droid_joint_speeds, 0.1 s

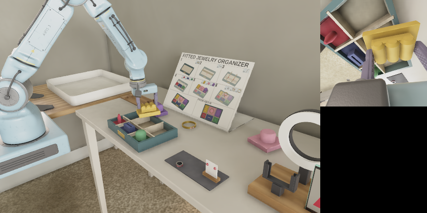R joints 22 34 5 116 -15 34 -89, 493 -138 102, 1 -1 -100, 93 -37 1, 65. Torso joints 489. Camera -28 -949 481, 57 73 -37, 78 -63 -5

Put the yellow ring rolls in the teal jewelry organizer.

[-0.17, -0.09, 0.19, 0.34, -0.22, -0.25, -0.23, 0.23, 0.000]
